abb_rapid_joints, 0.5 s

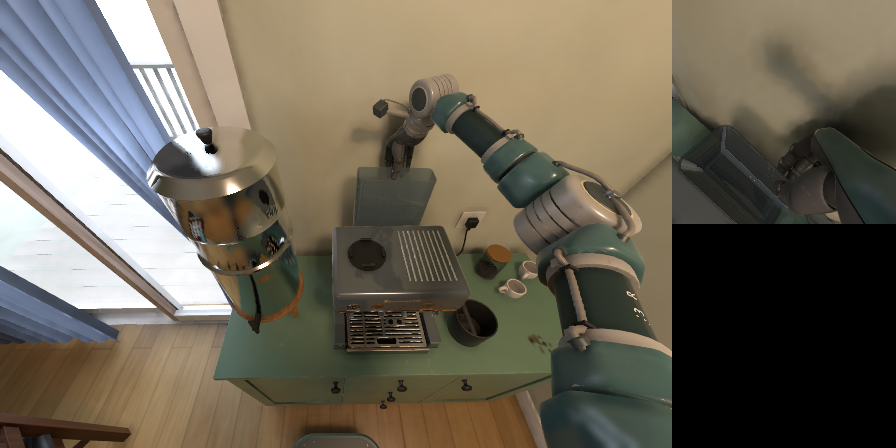R joints 84 30 -71 59 75 -82 19, 693 -158 1202, -32 3 -95, 94 17 -31, 0, tips 16 45 123, 21 58 124, 3 57 124, -12 53 121, -28 57 110. Torso joints 886. Base. Head 0 47. Camera 138 -3 1607, 68 0 -73, 0 -100 0
MoveAbsJ [84.5,29.9,-71.0,59.1,75.2,-81.7,19.1], vmax, fine, tool0;
g_MoveTo 0.0;
Set_thumb [15.6,44.8,123.1];
Set_index [21.2,58.4,124.4];
Set_middle [3.2,56.7,124.2];
Set_ring [-12.4,53.3,121.2];
Set_little [-27.8,57.1,109.5];
Set_torso [885.9];
Set_base [0.0,0.0,0.0];
Set_head [0.1,47.0];

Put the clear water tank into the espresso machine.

MoveAbsJ [78.3,30.8,-70.7,58.4,75.0,-75.7,17.5], vmax, fine, tool0;
Set_thumb [16.4,79.9,101.1];
Set_index [19.9,38.5,115.4];
Set_middle [4.3,45.6,118.9];
Set_ring [-12.1,51.6,120.6];
Set_little [-27.9,57.7,109.5];
Set_torso [885.1];
